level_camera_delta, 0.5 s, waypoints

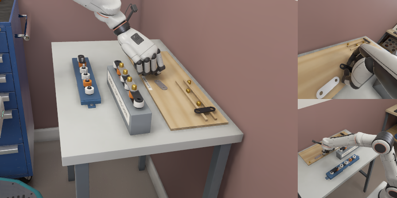R 46 534 1104, 20 95 24, 76 0 -65, 6, tips 24 46 154, 25 85 157, 9 61 96, -14 58 86, -30 57 77. Base. Camera 1392, 4 51 86, 100 -8 0

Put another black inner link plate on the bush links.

R485472494500493500494t501505498i501495498m500502495r499502495l500502496 B500500500
